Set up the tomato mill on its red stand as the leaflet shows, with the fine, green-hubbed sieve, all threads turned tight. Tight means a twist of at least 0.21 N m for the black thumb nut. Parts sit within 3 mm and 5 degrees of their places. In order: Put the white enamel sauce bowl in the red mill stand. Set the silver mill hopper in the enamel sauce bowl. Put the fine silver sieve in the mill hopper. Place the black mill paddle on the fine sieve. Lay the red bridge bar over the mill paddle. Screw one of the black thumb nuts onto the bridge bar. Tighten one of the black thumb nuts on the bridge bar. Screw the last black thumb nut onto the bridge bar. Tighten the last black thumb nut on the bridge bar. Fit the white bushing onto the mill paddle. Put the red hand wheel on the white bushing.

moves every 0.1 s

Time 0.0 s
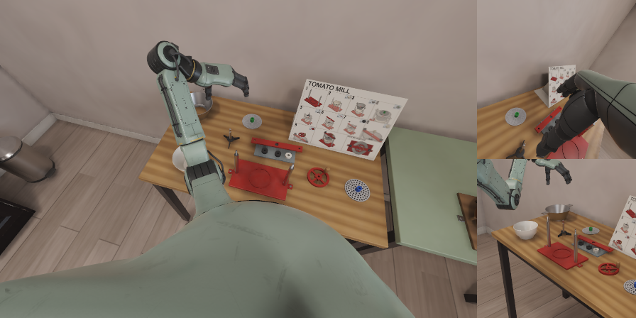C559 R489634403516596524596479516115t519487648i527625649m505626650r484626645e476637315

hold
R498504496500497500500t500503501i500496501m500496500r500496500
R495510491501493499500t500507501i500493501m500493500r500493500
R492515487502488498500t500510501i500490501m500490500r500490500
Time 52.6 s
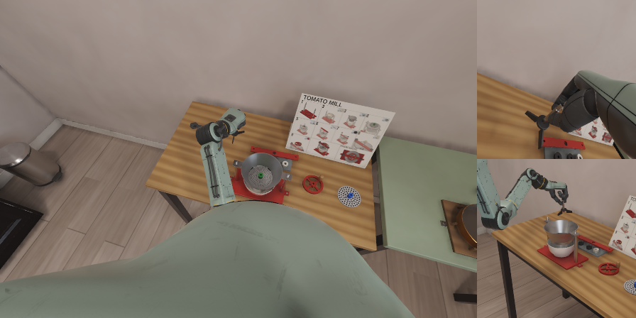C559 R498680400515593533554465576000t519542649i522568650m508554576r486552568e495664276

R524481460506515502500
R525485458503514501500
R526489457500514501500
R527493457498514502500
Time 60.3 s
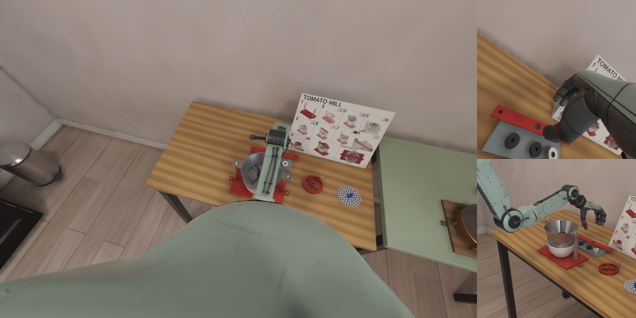C559 R546707399505599510536489593058t520517648i527595650m505594650r484595645e512662281

R503545507490488504500t500503500i500498500m500499500
R501538504494492503500t499500500i500501500m500501500
R501527500497496502500
R499514499t500499500
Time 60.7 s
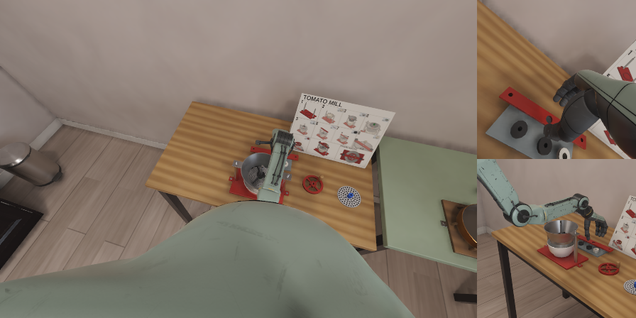C559 R547724400500600499524501597055t519519649i527594650m505594650r484595645e517658289

R499504500
hold
hold
hold
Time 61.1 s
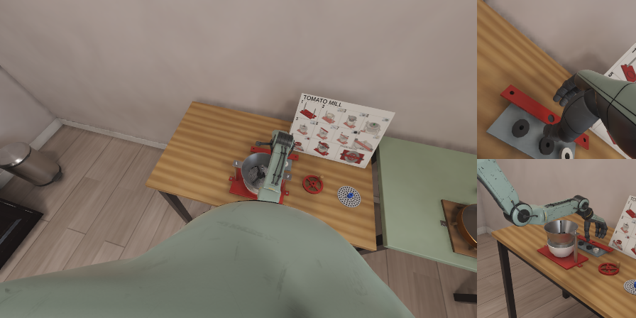C559 R547725400500600500524500597056t520518649i527594650m505594650r484595645e517658289

hold
R500507499t500504500i500496500m500496500r500496500
R500515499t500505500i500495500m500495500r500495500
R500517500t500505500i500495500m500495500r500495500
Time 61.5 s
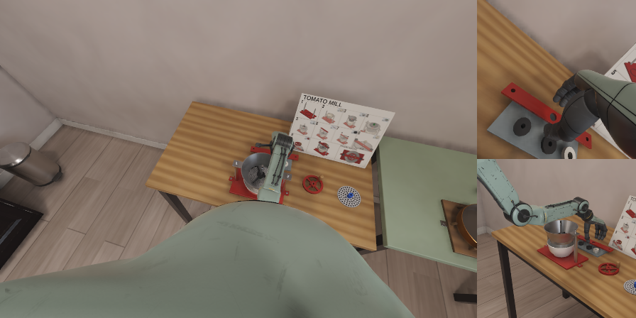C559 R547728400499600500524501597051t520521649i527591650m505591650r484592646e517658290

R500515500t500504500i500494500m500495500r500495500
R500509500t500504500i500494500m500495500r500495500
Rt500504500i500494500m500495500r500495500
Rt500504500i500494500m500495500r500495500
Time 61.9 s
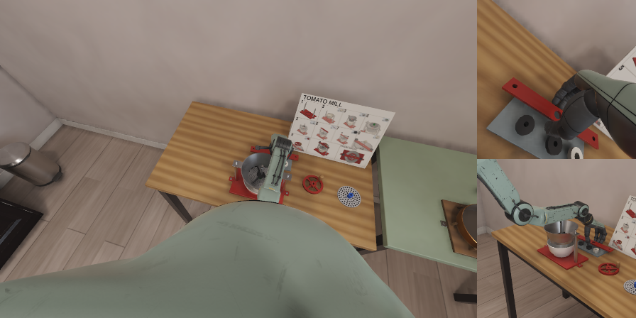C559 R547732400499600500524500597039t520526649i527584650m505585650r484586646e517657290

Rt500504500i500494500m500495500r500495500
Rt500504500i500494500m500495500r500495500
Rt500504500i500494500m500495500r500495500
Rt500505500i500499500m500495500r500495500
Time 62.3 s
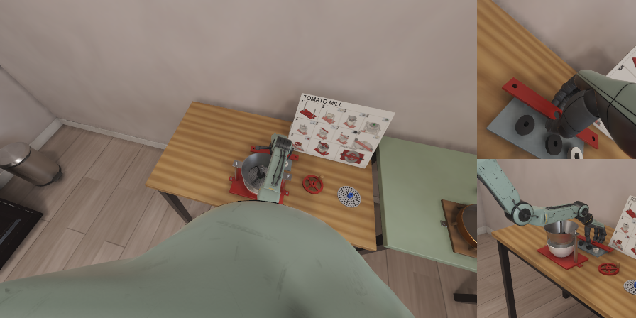C559 R547732400500600500524500597030t520529649i527578651m505579650r484579646e517657290

Rt499500500m500498500r500495500
Rt500508498i500494498m500499499r500494500
Rt501515496i500490497m500497498r500498499
Rt501522494i500487496m500496498r500497499
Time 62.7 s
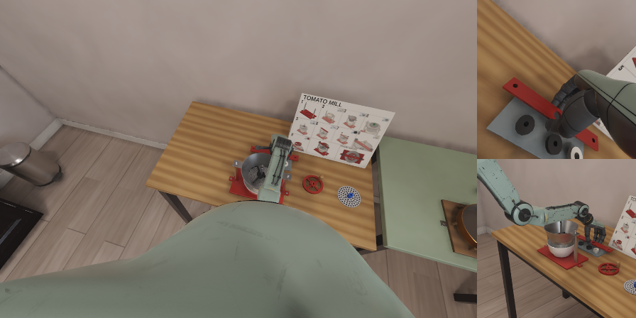C559 R547732400500600500524500597028t520530649i527577650m505577650r484576646e517657290

R500499500i500488497r500497499
R500492500m500495499r500497499
R500483500
R500475500501500499500t501519495i499487496
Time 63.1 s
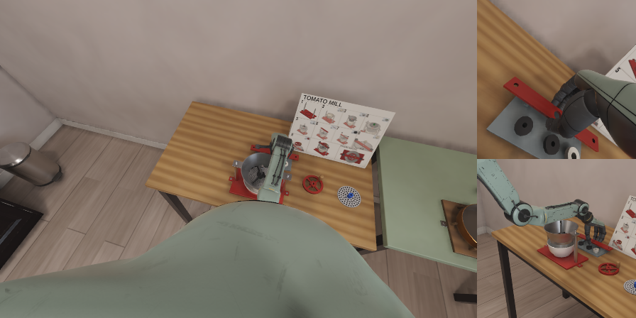C559 R547729400500600500524500597026t520531648i527577650m505577650r483576646e517658289

R500470500
R500466500500500499500
R500466500500500499500
R499473500
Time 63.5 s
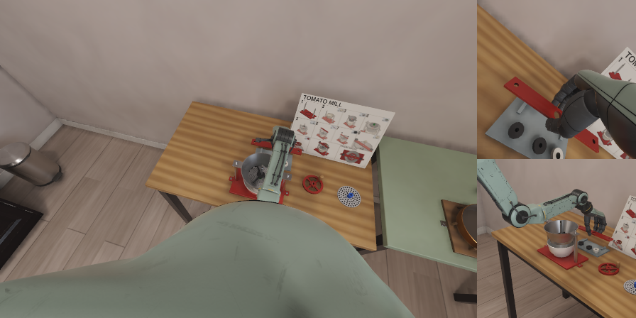C559 R547715400501600501524499597026t520531649i527577650m505576650r483576645e516659287

R500481500
R500490501500500500500
hold
R500500500
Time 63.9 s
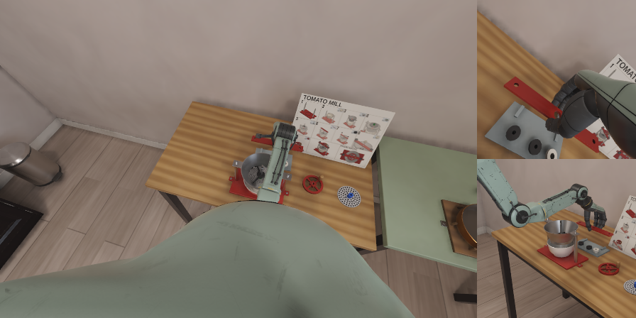C559 R547710400502600501524498597026t520531649i527577650m505576650r483576645e516659288

hold
R500497499
R499488497501500499500t500520495
R497477493503500499500
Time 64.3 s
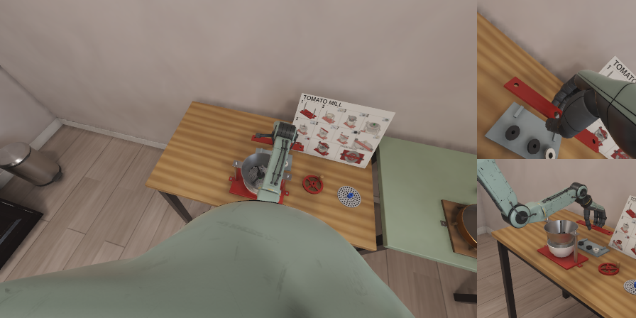C559 R547706399502600503524497597026t520531649i527577650m505576650r483576645e516659287

R492470484506500499500
R488467475508500498500
R484469468510499498500
R482473464510499499500
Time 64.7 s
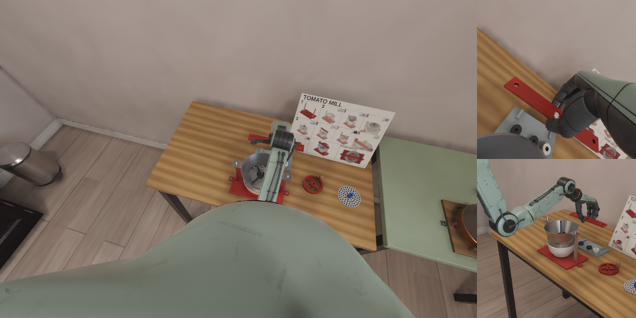C559 R541692388505599516523483596026t520531649i527577650m505576650r483576645e511664273

R481477462506500500500
R481479462501500501500
R481480462496500502500
R480482462491499503500
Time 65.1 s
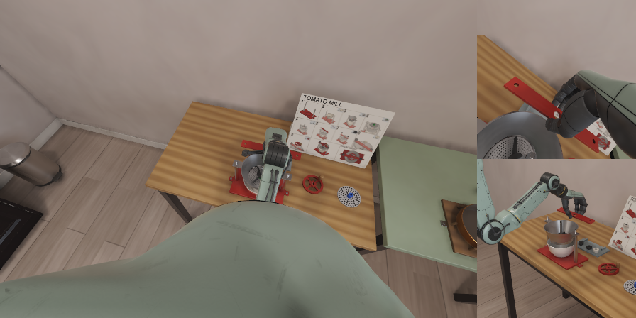C559 R532683371504599517524483596026t520531649i527577650m505576650r483575645e505668258

R481485465488499504500t499520495
R483488469487500504500
R486495475490500503500
R489501480494500502500
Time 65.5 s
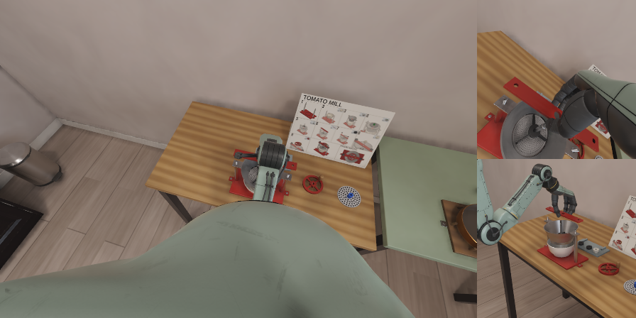C559 R525679358499600502524498597026t520531649i527577650m505576650r483576645e504668256

R494508488496500501500
R498513495
R500510499
hold
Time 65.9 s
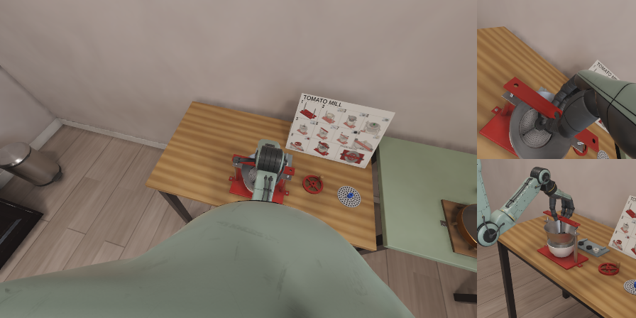C559 R524683356499600500524500597026t520531649i527577650m505576650r483576645e503668253

hold
hold
R500504500
R499508501500501500500
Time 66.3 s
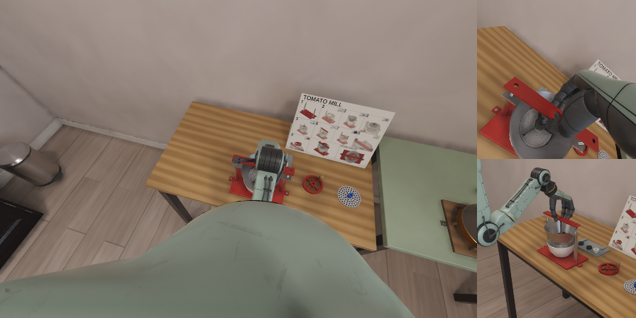C559 R524685356499600500524501597026t520531649i527577650m505576650r483576645e503668252

R499510501
R500510500
R500506500
R500501500
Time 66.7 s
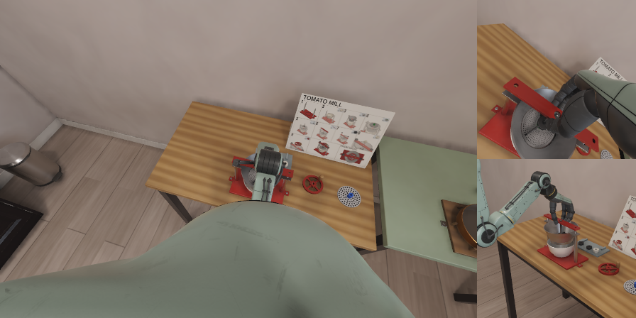C559 R523688356499600500525500597026t520531649i527577650m505577650r483576645e503668250

hold
hold
R500501500
R500504500
R500507499
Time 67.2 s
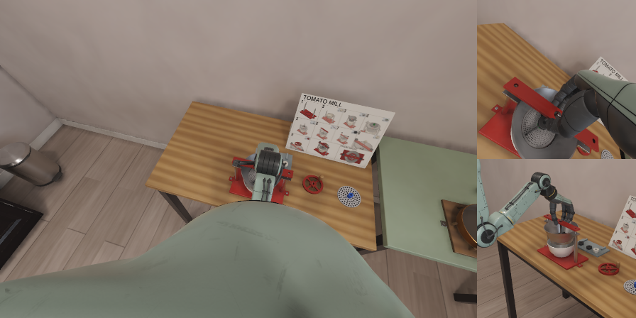C559 R523690356499600500525501597026t520531649i527577650m505577650r483576645e503668250

R500509500
R500510500
R499510500
R499506500
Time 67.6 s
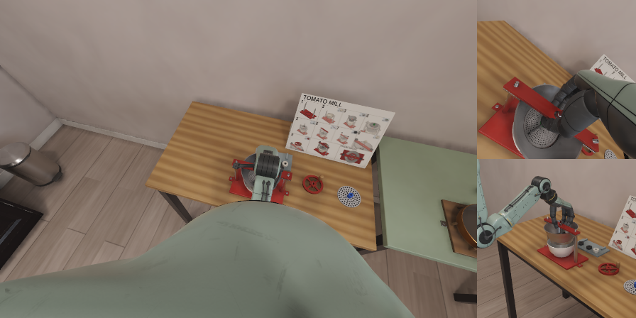C559 R523694356498600500525501597026t520531649i527577650m505576650r483576645e502668248

R500502499
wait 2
Rt499515496i500491497m500497498r501498499
R500499501t500505499i500497499m500499499r500499500
Rt500499500i500501500m500501500r500501500
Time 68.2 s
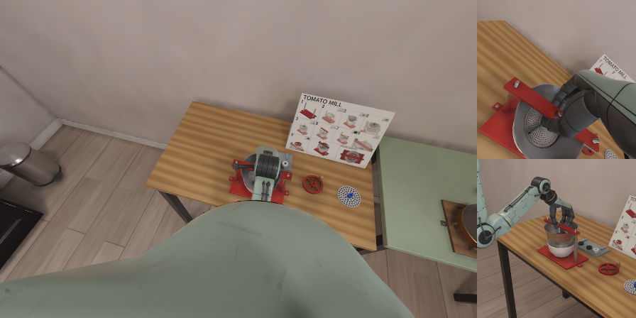C559 R523694356499600500525500597027t520530649i527577650m505577649r484576645e502669248

R500498500
Ri500501500m500501500r500501500
R500498500t500499500i500501500m500501500r500501500
R500498500t500497500i500503500m500503500r500503500
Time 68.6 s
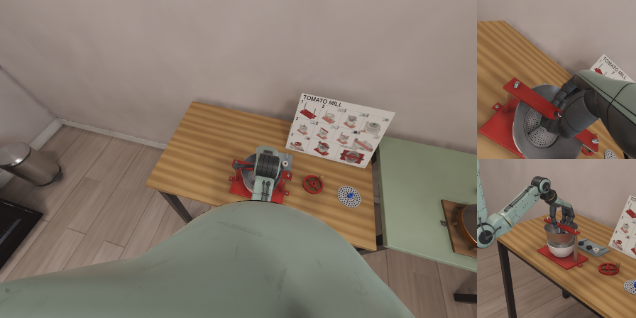C559 R523694356499600500525500597031t520528649i527579650m505578650r483577646e502668248

R500497500t500494500i500508500m500508500r500509500
R500489500t500494500i500509500m500509500r500511500
R500479500t500497500
R500471500t500501500
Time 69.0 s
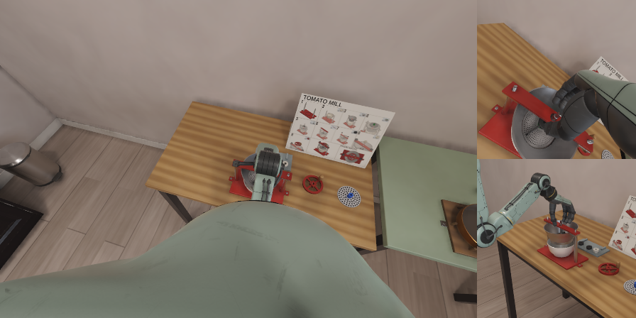C559 R523688356499600500525500597045t520523649i527587650m505587650r483588646e503668250

R500468500
R500472500
R500479500i501500500
R500489500
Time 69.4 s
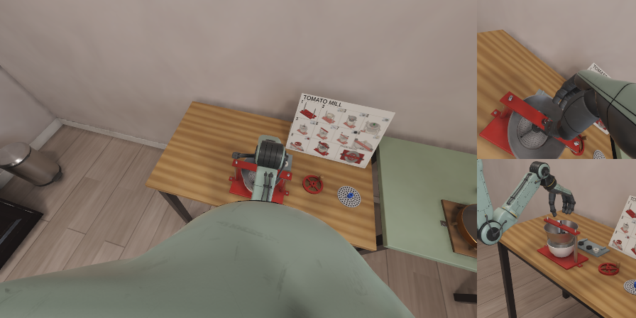C559 R523676356499600500525500597044t520524649i527588650m505588650r483589646e504668257

R500497500
hold
hold
Rt499499500i499502500m500499500
Rt499491502i498511502m500490496r501493497
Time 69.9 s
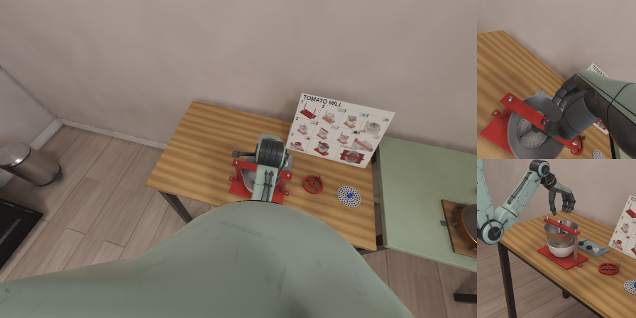C559 R523676356499600500525500597045t519524649i527589650m505587650r483589645e505668257

Rt500478502i496524502m501474476r501477484
Rt500470499i494527499m502467453r502463462
Rt501475498i494524496m503477448r502469446
Rt500482497i496514496r502483457
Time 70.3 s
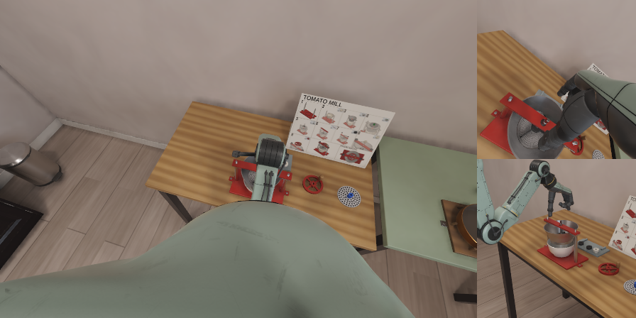C559 R523676356499600500525500597075t520493649i520621650m507553597r486549597e505668257

Rm501498489r501496477
Rm500500496r501499492
Rr500501494
hold
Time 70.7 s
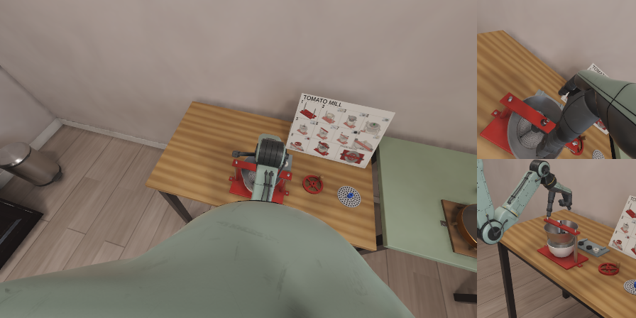C559 R523676356499600500525500597081t519487647i520622649m508552590r487548581e505668257

hold
hold
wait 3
R510499510500497500500t500508501i500497500
R521499520500493500500t500511501i500494500
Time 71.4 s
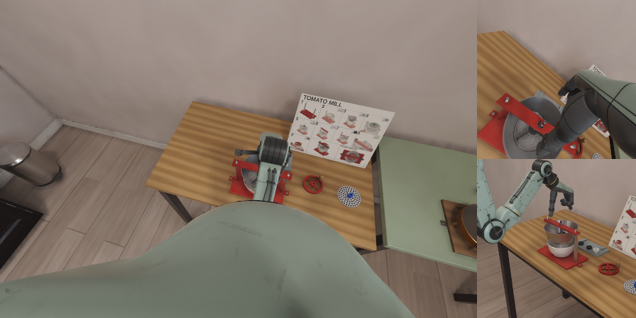C559 R527675359499600500521500598075t520491648i520618650m508552590r486548580e506668260

R527499528500489500500t500513501i500491500
R527499533500485500500t500511500i500492499
R521499539501483500500t500511500i500492499
R513499542501483499500t500511500i500491500
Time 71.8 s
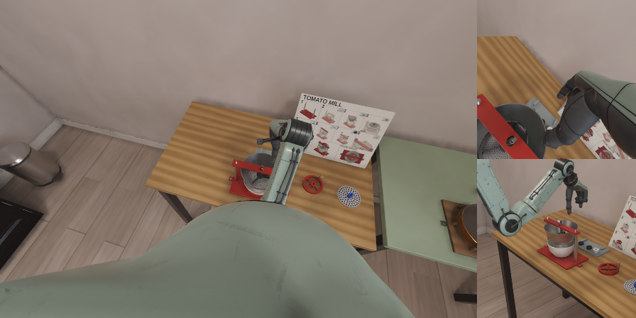C559 R537675374499600499498501600055t520506648i520607650m508552590r486548580e513664275

R502503538501485499500t500511500i500490500
R494510532501487500500t500510500i500490500
R492522524501487500500t500504500i500495500
R493532517501486499500t500503500i500495500
